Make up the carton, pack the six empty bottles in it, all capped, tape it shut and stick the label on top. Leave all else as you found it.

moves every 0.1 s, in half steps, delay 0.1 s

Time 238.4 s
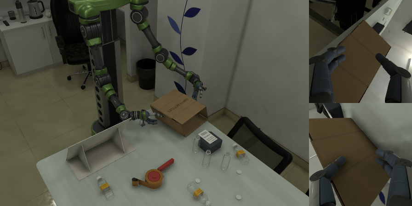C539 R518823601590540514457586529072t500455645i512544647m488544647e413779661 L594823669493542410533415458072t500546645i512456647m488456647e520770748

R550490459
R526492477500502500500
R507496493
hold
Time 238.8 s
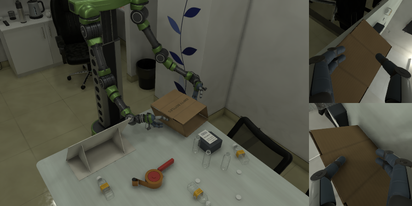C539 R525823596590540514457586529072t500455646i512544647m488544647e419775654 L594823668493542410533416458072t500546645i512456647m488456647e520770748

hold
hold
R504500500502498500500 L482498480
R510500501 L464498461
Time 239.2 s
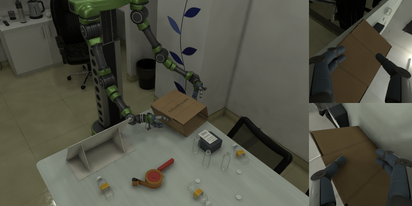C539 R525823596591540514457586530072t500455646i512544647m488544647e419775653 L594823668493542410533415458072t500546645i512456647m488456647e520771748

R519500512 L453498450
R524498526 L458496456
R529498533t500500499 L471498473
R527496534 L487498489500498498500
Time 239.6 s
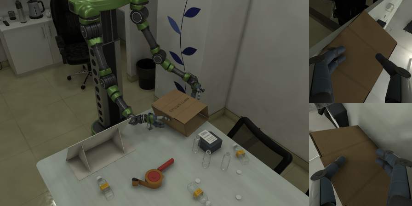C539 R528823597590540514457585530072t500455646i512544647m488544647e421775654 L588823661493542410533416458072t500546645i512456647m488456647e514774746

R525498532 L496500500m500499500
R523498528 L500500504
R518500524 L500500502500500500500
R514500519 Lm500497500
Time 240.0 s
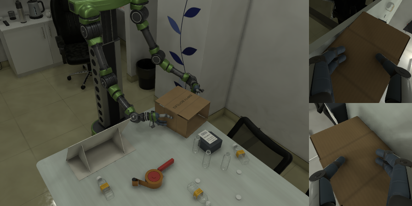C539 R532822602590540514457585530073t500454645i512544647m488544646e422775655 L588823662494543410533415458072t500546645i512456647m488457646e513774747

R510500517500500500500t500500501 L496500498
Lm500498501
R507500513 Lm500498501
hold
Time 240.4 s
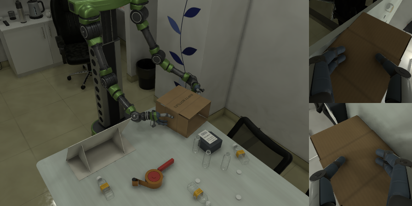C539 R533822603590541514457585530073t500454645i512544647m488544646e421775656 L589823662495543410533415458072t500545645i512456647m488456646e514774747

Rt500501500m500501501
Lm500497501
R507494509502498502500 L489496491500502502500
R507486511505498506500 L489488491505502506500
R505472514509498509500 L485474491509502509500
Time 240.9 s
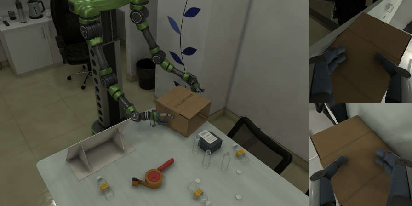C539 R533822603590541514457585529072t500455645i512544647m488545646e421775657 L589822662494543410533416457071t500544645i512456647m488456646e513774747

R499454516516498517500m500500501 L480456496514502517500t500503501m500498501
R496442518520496520500t500499501 L474444500518500522500m500499501
R492440519524496524500t500498501 L470442503523500526500
R490444521527496528500m500498501 L468444503525500528500t500505500m500500501
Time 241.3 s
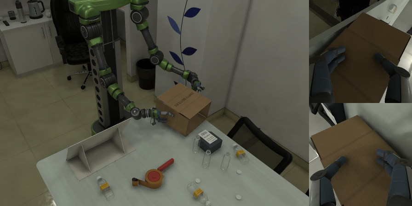C539 R532815604585549519448577537071t500457645i512544647m488546647e417778660 L587815664490551415542424450070t500543646i512456647m488454647e507777749

R490448519527496530500t500497501 L468448501525500530500t500506500
R490450521527496530500m500497501 L468452503525500532500
R490454521529496531500t500497500m500497500 L468454503527500534500t500506500
R490456521531496533500t500497500 L466456505527500534500
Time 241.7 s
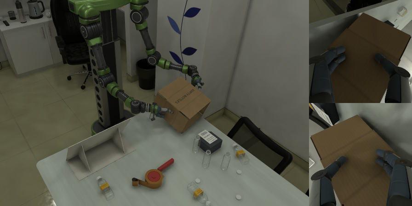C539 R529808605577558527437563545072t500456646i512544647m488545647e416778661 L584808666483560422552438441071t500544646i512456647m488456647e504778750

R488458521531496533500t500497500 L466458505529500535500t500506500m500499500
R488462521531496535500t500497500 L464464505529500535500
R488468523531496535500 L466468505529500535500
R488472521532496537500 L465474507530498537500
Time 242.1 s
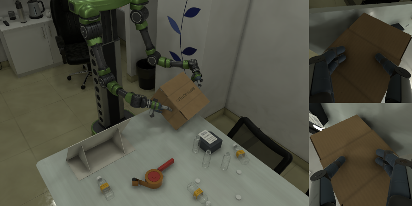C539 R526802607565566538427543553073t500454646i512544647m488544647e418777659 L580802668472568432562459433072t500546645i512456647m488457647e505778749

R486478523534496537500 L467476507532498537500m500497500
R486480521534496537500 L467482507532498537500
R486486521534496537500 L467486507530500537500m500496500
R488492521532496537500t500499500m500500501 L467492507530500537500
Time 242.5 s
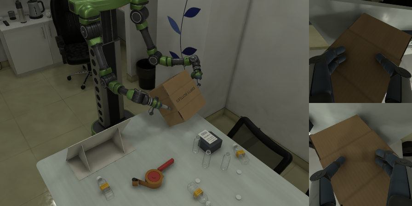C539 R523799610551570551420517557073t500454645i512544647m488543647e422774654 L576799671459572443569484430072t500546645i512456647m488457646e508776747

R486498523532496537500 L467498507530500537500m500495501
R486504523531496535500m500501500 L467504507530500537500
R488506523529494535500 L467508507530500537500t500503500
R488512523529494535500 L467514507527498536500m500494501
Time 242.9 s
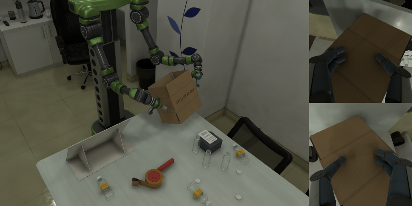C539 R520799612536569563418491557073t500454645i512544647m488544647e427770649 L572799673445570455571510430072t500546645i512456647m488457646e513774745

R488516523529494533500t500499501 L469516507527500536500
R488520523529496531500 L469522507525500534500t500503501
R488524523527496532500 L470524505525500532500
R490526521525496530500 L468526505523500530500m500495500
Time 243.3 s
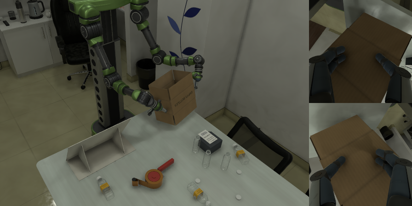C539 R516802614522563574422466552072t500455646i512544647m488544646e431766645 L569802676432565465567536435073t500546646i512456647m488456647e516772742

R490528521525496530500 L470528505521500530500
R492528521520496524500 L474528502516502525500t500503500m500495500
R498524518 L478526500510502517500
R501520516 L484522496
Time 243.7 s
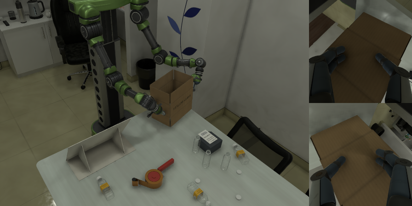C539 R514806615513558581427450547072t500455646i512544647m488544646e435763641 L566806678424559471562551440073t500546646i512456647m488455647e519770741

R503514514 L486516495
R503510514 L487510493
R503506514
Rt500498500
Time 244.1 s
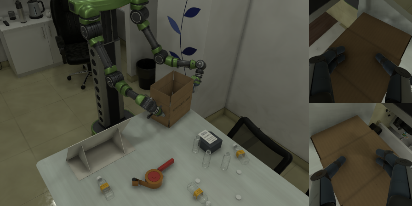C539 R514808615512557581428449546072t500455646i512544647m488545646e435762641 L566808678423558471561553441073t500546646i512456647m488455647e519770741

Lm500497500
Rt500497500m500499501
hold
R501504512m500498501 L489500493
R497504506t500496500 L494500499m500498501
R490502497 L501500508t500502500
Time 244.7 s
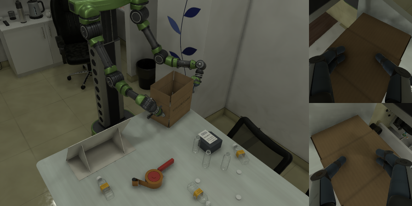C539 R514808615512557581428449546071t500456645i512544647m488546647e435762641 L566808678423558471561552441073t500546646i512456647m488455646e519770741

R478504484t500495500m500498500 L512498521
R469494469500494496500t500503501i500496500m500496500 L523498534
R466454461486474479500t500512500i500488499m500489499 L523496532t500498500i500502500m500501500
R470408463472452458500i500488500m500488500 Lt500493500i500505500m500505500
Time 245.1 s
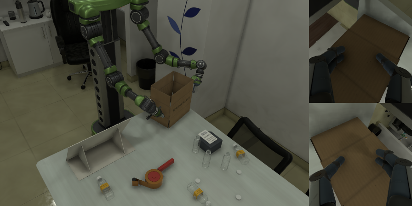C539 R511807612510557582425451544066t500457646i512540647m488540647e434761639 L569809682423557472561553440075t500547646i512456647m488453647e521769742

R473372466458434442500t500510500i500495500m500495500 Lt500489499i500508499m500509499
R473356468454426432500t500505500i500497500m500496500 Lt500501500i500498500m500502499
R480348478451424430500t500512497i500490498m500490498 Lt500504500
R491346489451422428500t500501500i500498500m500498500 Lm500497500
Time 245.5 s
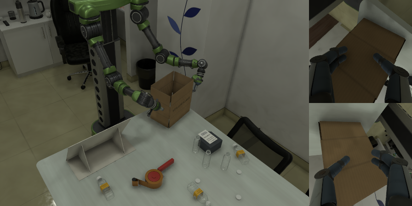C539 R507786606504574568402489517046t500469645i512531646m488531646e433761637 L569808683423557472560553440068t500543646i512458647m488457646e521769742

R507358509450422432500
R523380532448420435500
R534422561444418443500
R540468581441416449500
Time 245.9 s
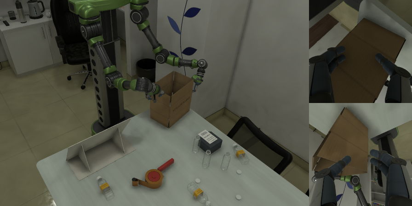C539 R510766609509589545407524471047t500467646i512531647m488531647e437759637 L569808683423557472560553440072t500545645i512456647m488456647e521769742

R536528587438416462500
R527570578437418470500
R517568555454440482500
R507542528
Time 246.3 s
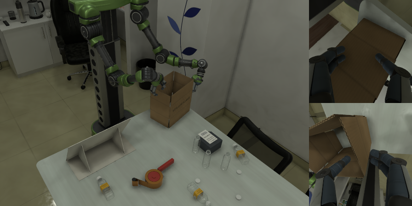C539 R515772620512597520432523430047t500467646i512531647m488531647e439764647 L569808683423557472560553440072t500545645i512456647m488456647e521769742

hold
hold
hold
hold
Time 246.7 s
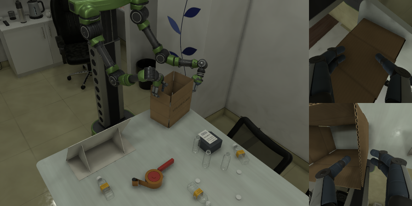C539 R516776622512598515439519423047t500467646i512531647m488531647e439764648 L569808683423557472560553440072t500545645i512456647m488456647e521769742

hold
hold
R496498500
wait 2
R496496500 L496496500
R496488500e500488500 L496488500e504486498
R496476500e500476500 L496476500e504474498
R498460500e500460500 L498460500e504456498
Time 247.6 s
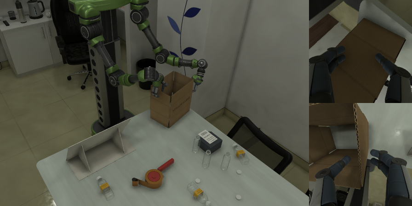C539 R515774622512598515439519423047t500467646i512531647m488531647e438763648 L569807683423557472560553440072t500545645i512456647m488456647e521767742

R498448502e502448500 L498446500e504448498
R498434502e504442498 L498434500e504442498
R498432502e504440498 L498432500e504442498
R496436500e504442498 L498436500e504442498
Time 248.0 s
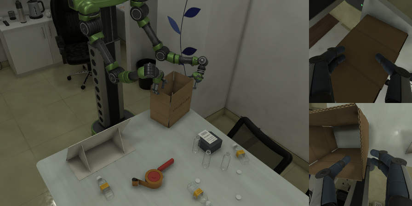C539 R515766622512598515439519423047t500467646i512531647m488531647e439755648 L569799683423557472560553440072t500545645i512456647m488456647e521759742

R496442500e502444498 L498440500e504442498
R496444500e502444498 L498442500e504442498
R498446500e502444500 L496444500e504442498
R498444500e502442500 L496444500e504442498
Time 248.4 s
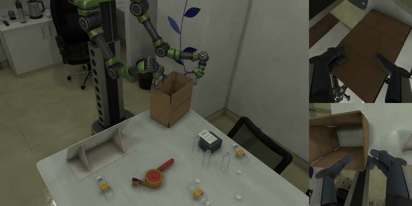C539 R515757622512598515439519423047t500467646i512531647m488531647e439746648 L569790683423557472560553440072t500545645i512456647m488456647e521750742

R498444500e502442500 L496442502e504442498
R496442500e502442498 L498442502e504442498
R496444500e500444500 L498444502e504442498
R496442500e502444498 L498444500e504442498
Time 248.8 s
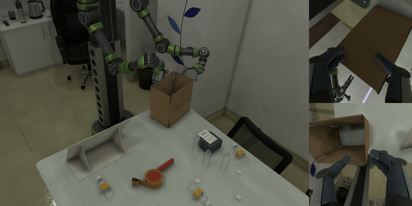C539 R515748622512598515439519423047t500467646i512531647m488531647e439737648 L569780683423557472560553440072t500545645i512456647m488456647e521741742

R498444500e502444500 L496444500e504442498
R498444500e502444500 L496444500e504442498
R498444500e502444500 L496442500e504442498
R496446500e500444500 L496444500e504442498
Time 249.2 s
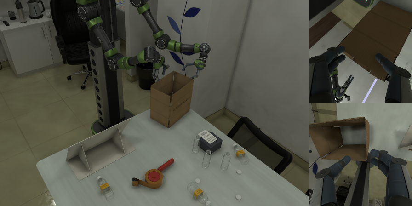C539 R516738622512598515439519423047t500467646i512531647m488531647e439728648 L569771683423557472560553440072t500545645i512456647m488456647e521732742

R496448500e500444500 L498446500e504442498
R496454500e498446502 L498454500e504442498
R496464500e498456502 L498466500e504450498
L496478500
